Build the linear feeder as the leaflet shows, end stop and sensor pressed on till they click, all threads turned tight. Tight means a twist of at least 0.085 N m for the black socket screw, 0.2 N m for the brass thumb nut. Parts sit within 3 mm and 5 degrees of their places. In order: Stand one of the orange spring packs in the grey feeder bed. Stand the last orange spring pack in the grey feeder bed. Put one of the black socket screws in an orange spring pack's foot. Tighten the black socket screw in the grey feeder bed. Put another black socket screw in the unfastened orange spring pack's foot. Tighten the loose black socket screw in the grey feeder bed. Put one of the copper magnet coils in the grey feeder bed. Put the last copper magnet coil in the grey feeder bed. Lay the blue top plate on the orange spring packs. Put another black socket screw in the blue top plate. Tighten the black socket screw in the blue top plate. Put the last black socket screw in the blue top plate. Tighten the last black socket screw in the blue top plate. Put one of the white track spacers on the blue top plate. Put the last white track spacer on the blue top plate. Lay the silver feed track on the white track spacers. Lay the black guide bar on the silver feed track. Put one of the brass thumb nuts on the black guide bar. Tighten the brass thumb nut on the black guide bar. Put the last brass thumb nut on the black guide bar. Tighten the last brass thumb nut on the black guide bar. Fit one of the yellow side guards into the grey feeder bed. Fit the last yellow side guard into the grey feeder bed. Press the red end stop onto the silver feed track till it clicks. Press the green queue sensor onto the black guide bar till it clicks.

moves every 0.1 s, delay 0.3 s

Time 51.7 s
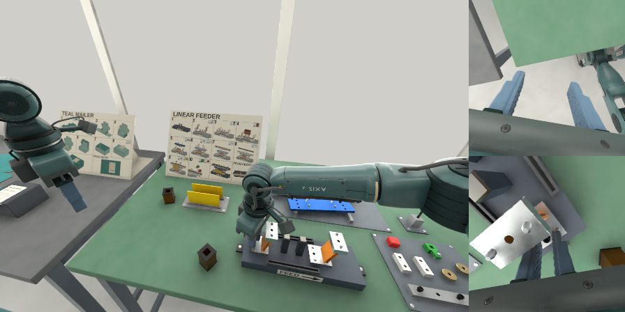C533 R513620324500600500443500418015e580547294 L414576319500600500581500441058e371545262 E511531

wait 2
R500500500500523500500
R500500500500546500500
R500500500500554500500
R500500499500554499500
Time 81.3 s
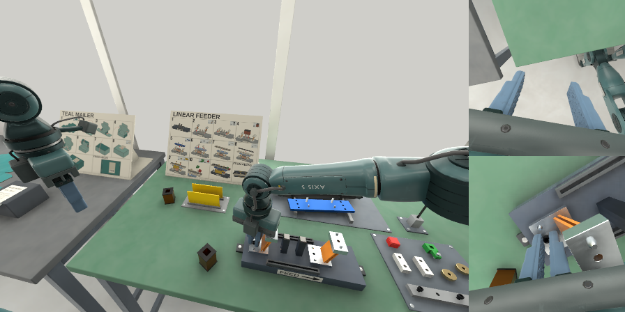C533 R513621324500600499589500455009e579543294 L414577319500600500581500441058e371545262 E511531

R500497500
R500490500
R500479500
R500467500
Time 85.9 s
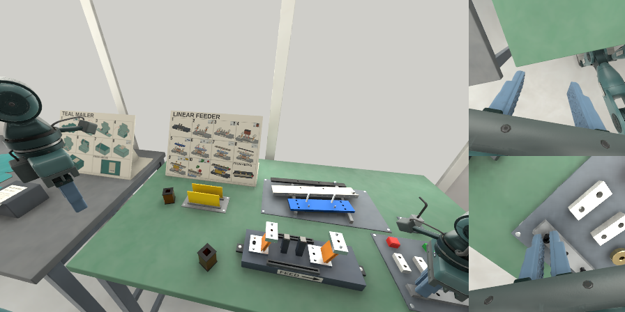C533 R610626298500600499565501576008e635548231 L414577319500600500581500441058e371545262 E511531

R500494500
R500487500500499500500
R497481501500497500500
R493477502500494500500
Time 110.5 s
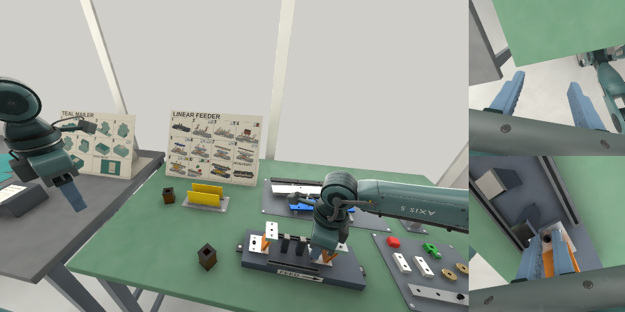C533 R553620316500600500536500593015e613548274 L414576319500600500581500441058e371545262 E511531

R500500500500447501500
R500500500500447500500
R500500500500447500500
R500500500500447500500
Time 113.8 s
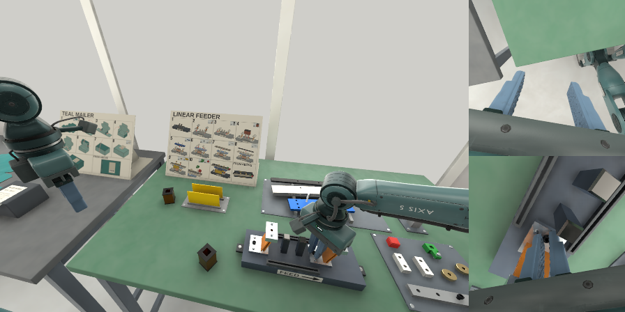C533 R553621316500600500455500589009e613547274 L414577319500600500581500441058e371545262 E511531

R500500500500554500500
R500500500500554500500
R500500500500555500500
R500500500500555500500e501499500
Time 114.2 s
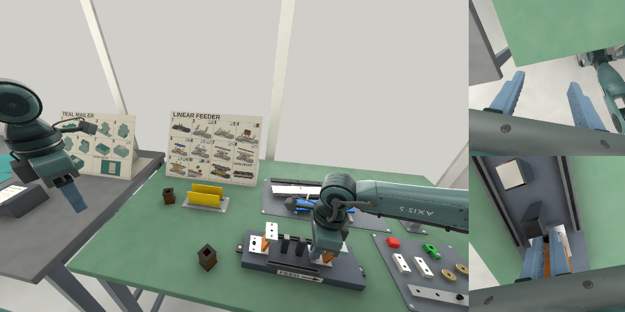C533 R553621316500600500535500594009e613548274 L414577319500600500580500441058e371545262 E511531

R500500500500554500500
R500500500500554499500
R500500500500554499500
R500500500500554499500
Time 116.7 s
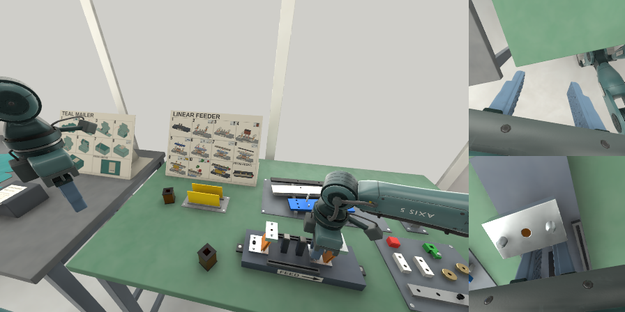C533 R553620317500600500473500404016e614551273 L414576319500600500581500441058e371545262 E511531

R500500500500448500500
R500500500500448500500
R500500500500448501500e500495501
R500500500500448501500
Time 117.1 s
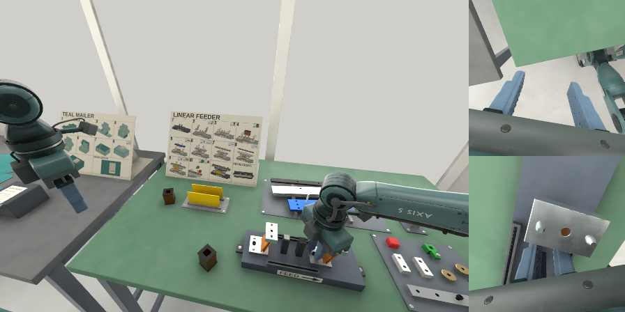C533 R553621316500600500542500409016e613550274 L414577319500600500581500441058e371546262 E511531

R500499500500448500500
R500499500500448500500
R500500500500448500500
R500500500500448500500
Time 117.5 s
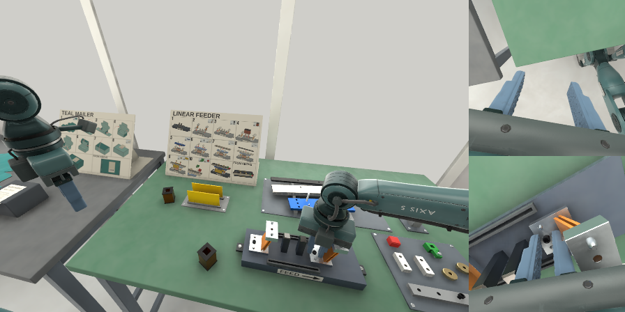C533 R553620316500600500594500466016e613548274 L414576318500600500581500441058e371545262 E511531

R500500500499448500500e499496501
R500500500499448501500
R500500500500448501500
R500501500500448500500
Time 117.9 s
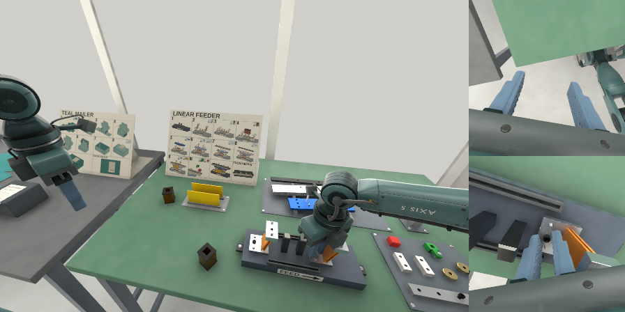C533 R553620316500600500590500543016e613548274 L414576319500600500581500441058e371545263 E511531

R500500500500448500500
R500500500500450500500e500497501
R500500500500462500500
R500500500500476500500
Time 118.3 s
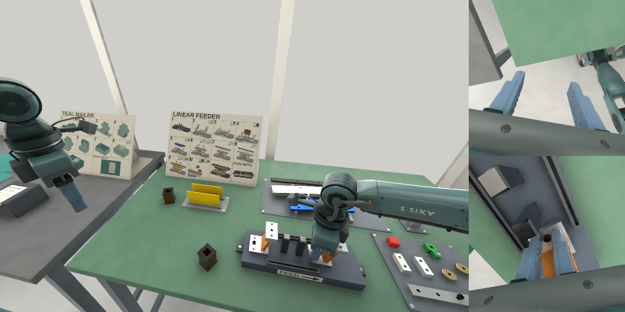C533 R553621316500600500532500595016e613548274 L414577318500600500580500441058e371545262 E511531

R500500500500489500500
hold
hold
R500500500500500500485
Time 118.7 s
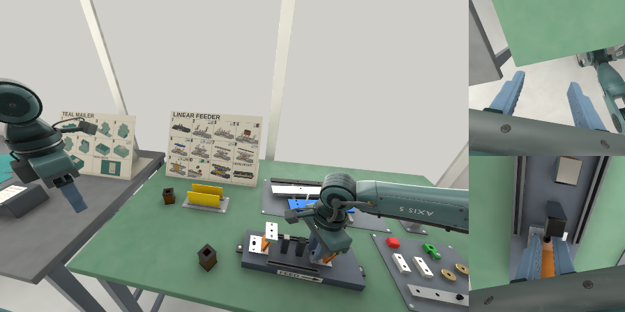C533 R553621316500600500475500597016e613548274 L414577319500600500581500441058e371546262 E511531

hold
hold
hold
hold
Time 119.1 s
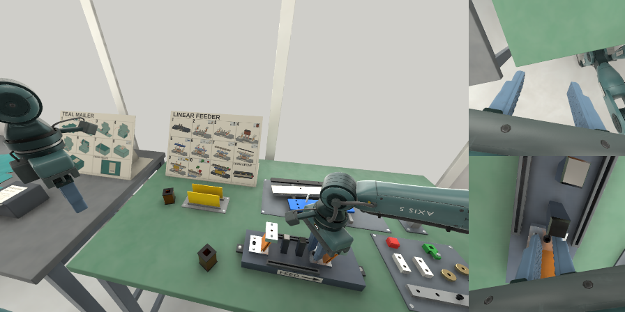C533 R553621316500600500473500596012e613548274 L414577319500600500581500441058e371546262 E511531

hold
R500500500500522500500
R500500500500545500500
R500500500500552500500e501500500
R500500500500552500500
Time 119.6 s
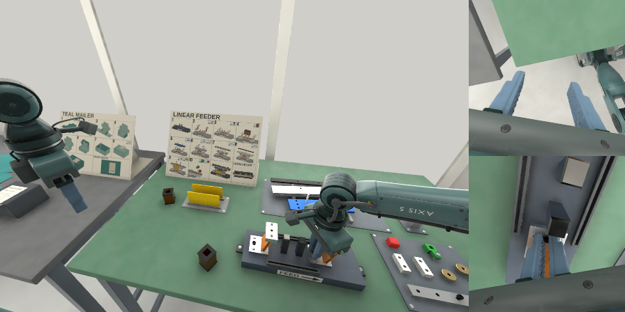C533 R553621316500600501477500597008e613548274 L414577319500600500581500441058e371546262 E511531

R500500500500553500500
R500500500500553500500
R500500500500552500500e500499501
R500500500500552499500
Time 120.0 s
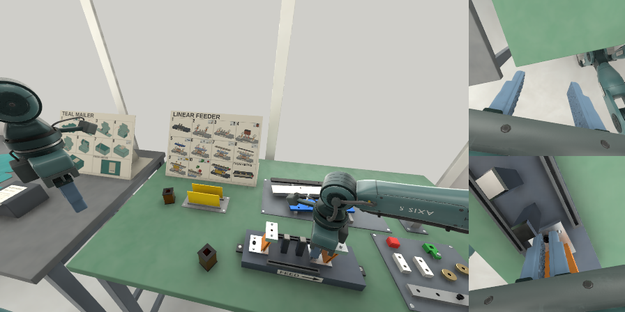C533 R553621316500600500553500585008e613548274 L414577318500600500581500441058e371545262 E511531

R500500500500553499500
R500500500501552500500
R500500500501552500500
R500500500500549499500
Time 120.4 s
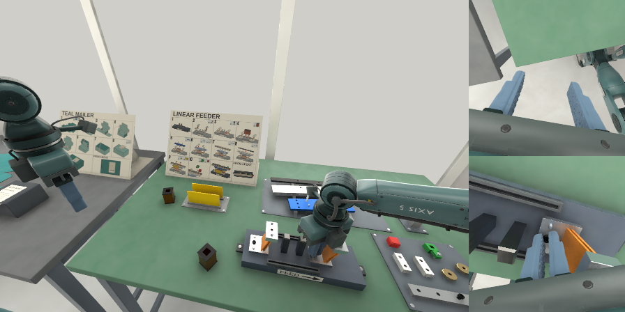C533 R553620316500600500598500521008e613548274 L414576319500600500581500441058e371545262 E511531

R500500500500531499500
R500500500500511500500
hold
hold
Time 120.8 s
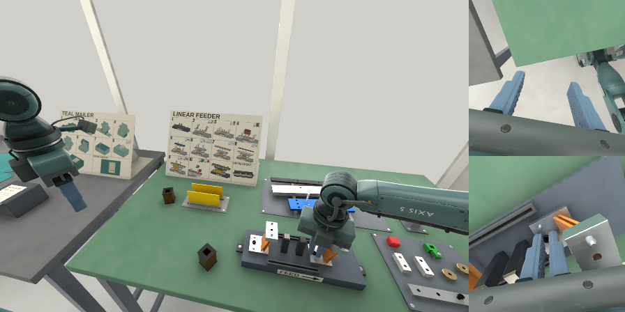C533 R553620316500600500587500450008e613549274 L414576319500600500581500441058e371545262 E511531

R500500500500499500510
R500500500500500500507
hold
hold
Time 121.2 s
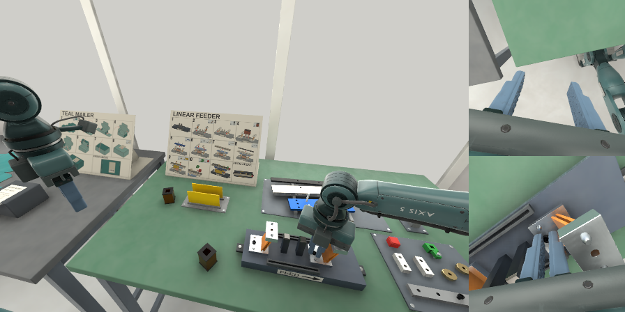C533 R553620316500600500585500447008e613550274 L414576319500600500580500441058e371545262 E511531

R500500500500490500500e499497501
R500500500500472500500
R500500500500460500500
R500500499500457500500
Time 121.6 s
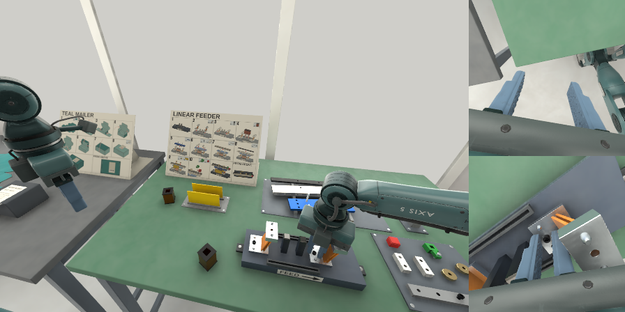C533 R553620316500600500586500448015e613550274 L414576319500600500581500441058e371545262 E511531

R500500499500456500500
R500500500500456500500e500495501
R500501501500466500500
R500502500499484500500
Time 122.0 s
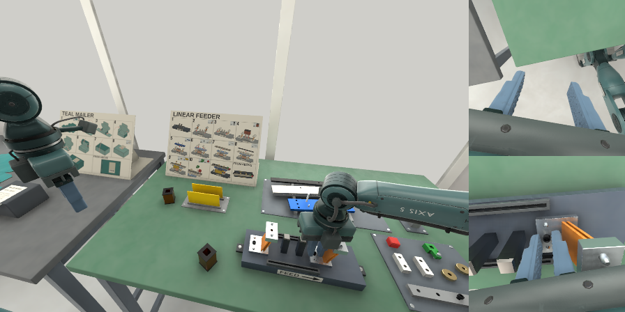C533 R553620316500600500600500505015e613549274 L414577319500600500581500441058e371545262 E511531

R500502500
R500501500
hold
R500500500500500500485
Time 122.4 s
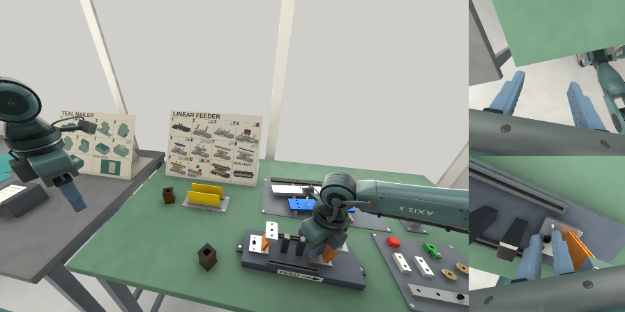C533 R553621316500600500590500543015e613548274 L414576319500600500581500441058e371545262 E511531

hold
hold
hold
R500500500500503500500
R500500500501518500500
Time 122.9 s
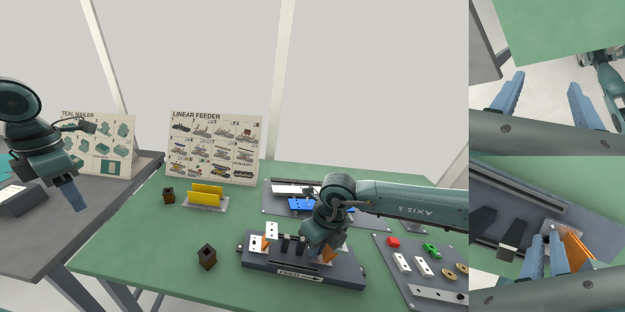C533 R553621316500600500590500543009e613548274 L414576319500600500581500441058e371545262 E511531

R500500500501533500500
R500500500500540500500
R500500500500541500500
R500500500500541500500
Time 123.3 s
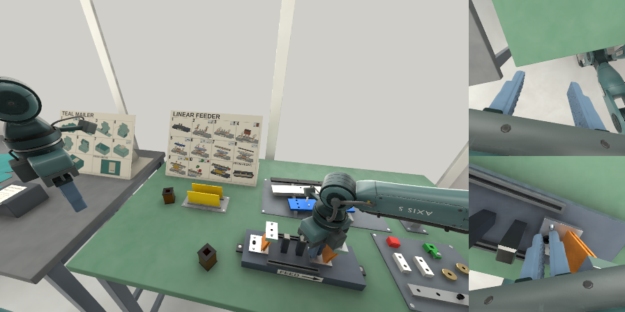C533 R553621316500600500595500532008e613548274 L414576319500600500581500441058e371545262 E511531

R500500500500541500500
R500500500500541500500e499498501
R500500500500538499500
R500500500500524499500
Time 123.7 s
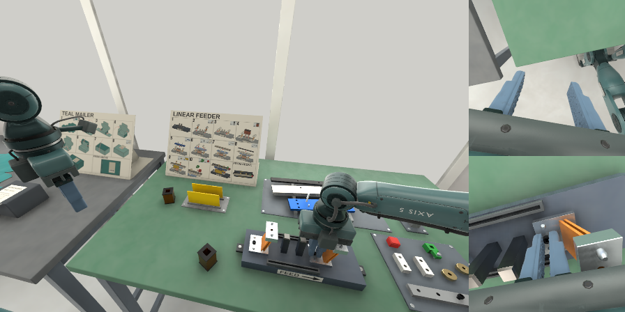C533 R553621316500600500596500471008e613550274 L414576319500600500581500441058e371545262 E511531

R500500500500509500500
hold
hold
R500500500500500500510
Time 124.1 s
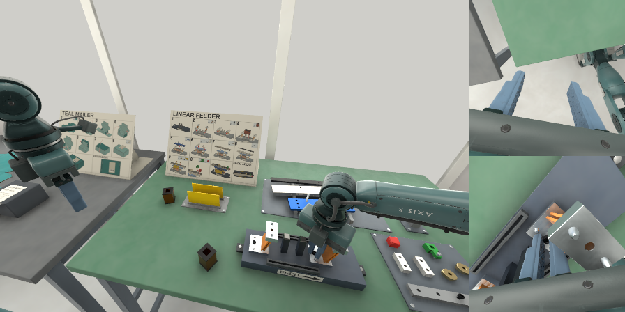C533 R553621316500600500570500428009e613549274 L414576319500600500581500441058e371545262 E511531

R500500500500500500506
hold
hold
R500500500500491500500
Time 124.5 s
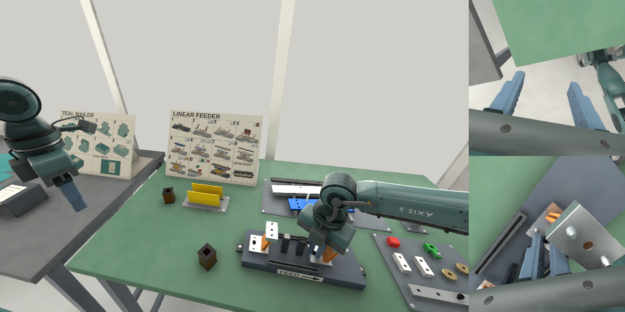C533 R553621316500600500569500427013e613549274 L414576319500600500581500441058e371545262 E511531

R500500500500474500500
R500500500500462500500
R500500500500459500500
R500500500500459500500
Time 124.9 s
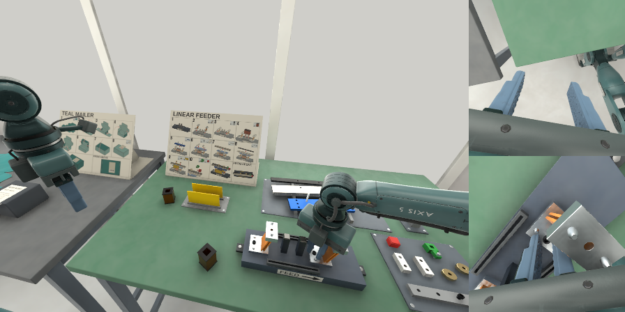C533 R553621316500600500572500431015e613549274 L414576319500600500581500441058e371545262 E511531

R500500500500459501500
R500500500500459501500e500497500
R500500500500459500500
R500500500500469500500
